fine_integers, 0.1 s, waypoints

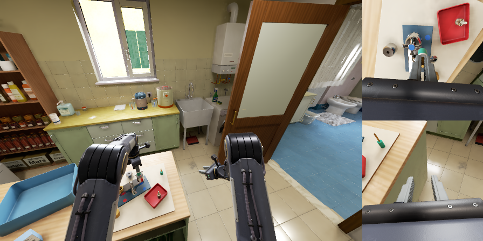R 561 -225 140, 64 43 -64, 56 -83 0, 34. L 573 183 202, 0 0 -100, -91 -42 0, 5. Base. Camera 63 -13 822, 85 -12 -51, -13 -99 0
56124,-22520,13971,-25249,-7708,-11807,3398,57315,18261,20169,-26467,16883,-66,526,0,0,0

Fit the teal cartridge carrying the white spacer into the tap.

56101,-22593,13968,-25290,-7631,-11811,3398,55442,25683,19575,-26294,17136,-42,0,-31,-10,1
